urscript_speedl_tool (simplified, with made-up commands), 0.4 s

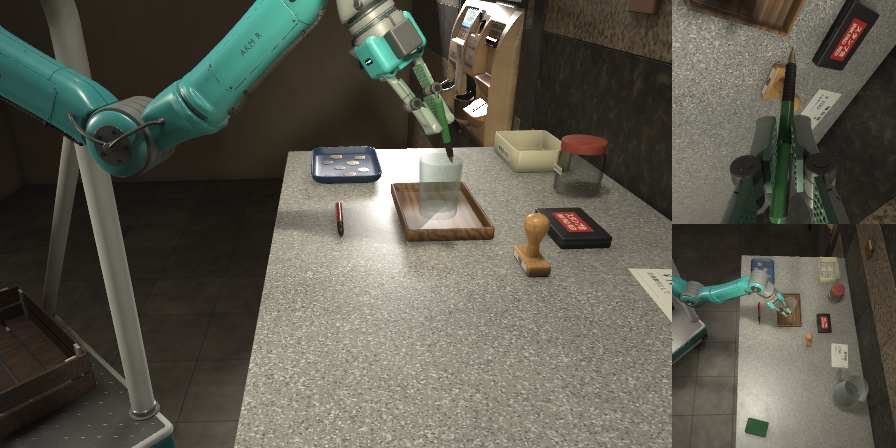R 127 176 713, 56 82 -11, 76 -44 48, 9. Camera 360, -1 41 91, 100 2 0

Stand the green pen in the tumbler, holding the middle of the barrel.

speedl(in_tool([0.095, 0.161, -0.022, 0.20, 0.00, -1.41]), a=5)
rq_move(255)
